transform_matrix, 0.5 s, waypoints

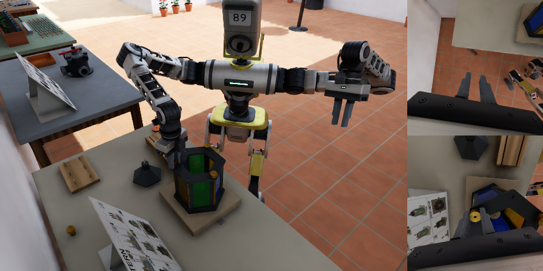R 460 -176 221, 0 0 -100, -93 37 0, 22. L 347 340 388, 39 0 -92, -65 -71 -27, 20. Base. Camera 1101 81 873, -77 -18 -62, -22 98 -1
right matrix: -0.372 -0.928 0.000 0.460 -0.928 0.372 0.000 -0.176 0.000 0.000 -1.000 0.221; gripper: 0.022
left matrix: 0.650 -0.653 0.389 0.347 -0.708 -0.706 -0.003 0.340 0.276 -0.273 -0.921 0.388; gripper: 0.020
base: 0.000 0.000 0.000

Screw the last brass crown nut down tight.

right matrix: -0.334 -0.942 0.007 0.460 -0.942 0.334 -0.001 -0.176 -0.002 -0.007 -1.000 0.219; gripper: 0.034
